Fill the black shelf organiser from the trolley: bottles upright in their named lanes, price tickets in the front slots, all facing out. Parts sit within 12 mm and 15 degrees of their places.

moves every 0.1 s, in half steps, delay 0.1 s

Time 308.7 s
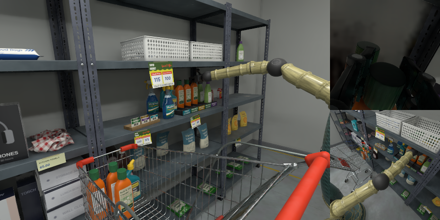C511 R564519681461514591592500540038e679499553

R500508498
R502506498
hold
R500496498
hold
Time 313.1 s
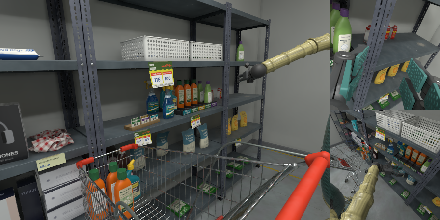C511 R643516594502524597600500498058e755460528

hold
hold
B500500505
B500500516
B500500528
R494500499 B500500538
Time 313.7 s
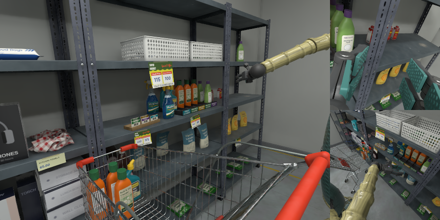C511 R639516593499524597600500501058e752460529

R494500497 B500500548
B500500557
B500500565
R498498498 B500500571
R498498498 B500500574
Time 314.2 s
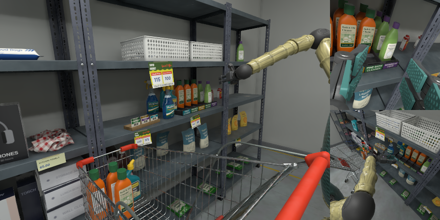C511 R601516579480524595598500520058e723460538

B500500575
R500500498 B500500575
R500500498 B500500574
B500500570
B500500564
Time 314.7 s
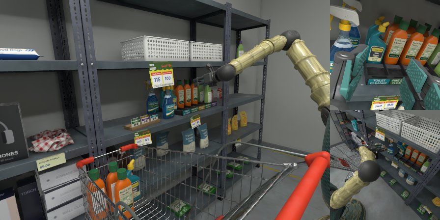C511 R552516544454524586588500547058e681460540

R502498500 B500500556
B500500547
B500500537
R502500502 B500500526
B500500514
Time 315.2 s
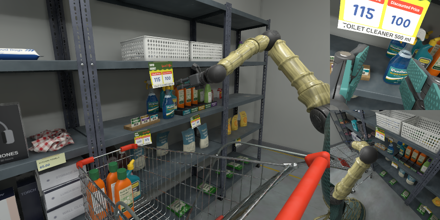C511 R524516512438524575577500564058e652460534

R504498504
hold
hold
hold
R489508491498502500500
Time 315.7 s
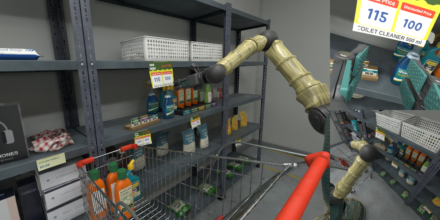C511 R522516509436524573575500566058e649460534

R474516482496504500497
R451532467492504501500
R431546452488506501496
R420554445488510499500e392512446
R416558442486510499500
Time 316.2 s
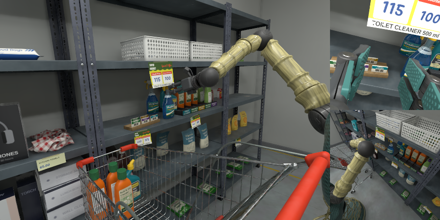C511 R512523502439528574578504563053e635460526

R414558440486510501500
R414558440486508503497
R414556440486508503500e402540445
R414558442484510502500e406546445
R414558442484510502500e410548440
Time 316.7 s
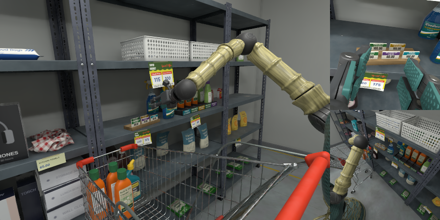C511 R488539486446538576584513553050e606468509

R416558440486508503497e416554440
R420564443488508503500e420558441
R427574449488508503500e424564443
R439586454488508503500e431568450
R454596462492506503500e442568459
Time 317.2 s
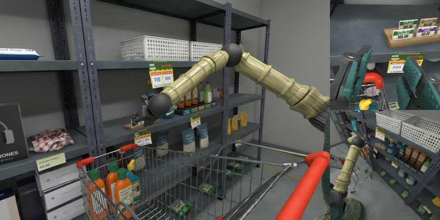C511 R465558470454547575589520542047e582483492

R473606472496502502500e453562468
R490614481498500502500e462558480
R501614488e467558487
R505612489e469558489
R507604491e473554491
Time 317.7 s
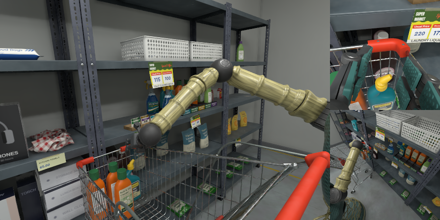C511 R459588463456550575590523537047e568501483

R505590493e477548488
R506564497e485536493
R504540498
R502518498
hold
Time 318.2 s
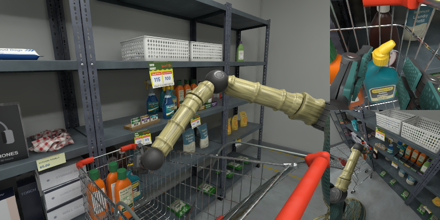C511 R460609461456550575590523538047e563513481

hold
R502500500
hold
hold
R493504509
R486510519
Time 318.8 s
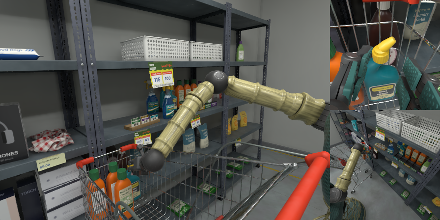C511 R460610461455550574590523538047e563513481

R481514530
R475516537
R475512537
R479506532e500514516
R484502526
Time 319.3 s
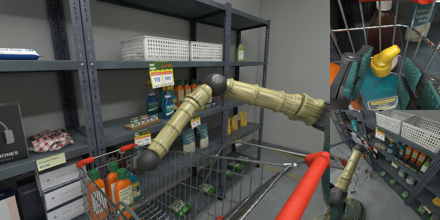C511 R455614468456550575590523538047e562517482

R488502521
R493502513
hold
hold
R502498500500500500460
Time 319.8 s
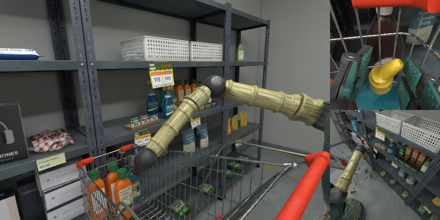C511 R452614474456550574590523538047e562519485

R500498500500500500460
R500500500500500500460
R502500500500500500466
R502500500
hold
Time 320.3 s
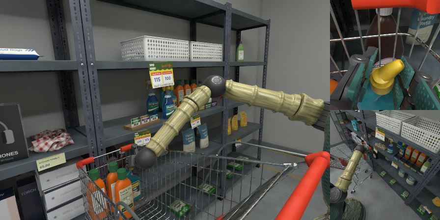C511 R452614474456550574590523538033e562519485

hold
R505486491
R512472483
R518450474e510468501
R521432470500500500500e514460503
R512414477e520450504
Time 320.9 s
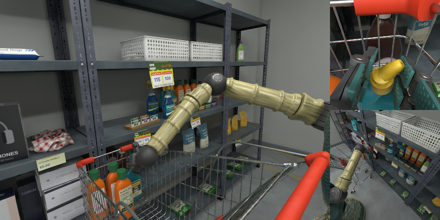C511 R454609471455550574590523538033e563515485

R503398490e524442504
R500380498e529436505
R502370500e533434507
R502368500e533438507
R500368500e532442503
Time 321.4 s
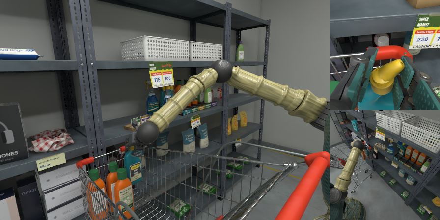C511 R456581468456550574590523538033e570499486

R500368498e532446501
R502370500e532448499
R500368500e532450495
R504370500e532452495
R516374500500494500500e541448510
